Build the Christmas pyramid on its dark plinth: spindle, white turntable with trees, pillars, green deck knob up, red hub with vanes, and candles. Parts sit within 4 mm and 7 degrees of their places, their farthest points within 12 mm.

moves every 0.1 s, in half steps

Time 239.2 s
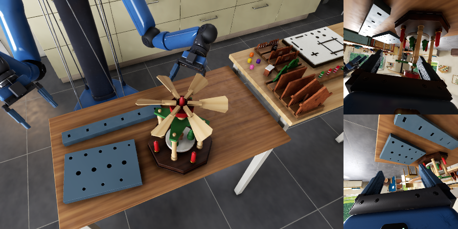C552 R393643363553577463557500582094e351657436 L508654405454550427584500446094e476656491

hold
hold
hold
hold
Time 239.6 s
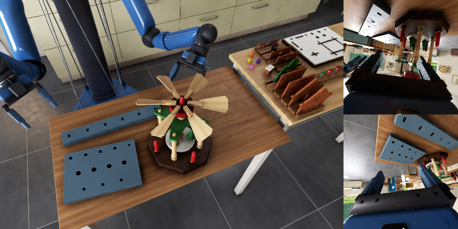C552 R393643363553577463557500582094e351657436 L508654405454550427584500446094e476656491

done
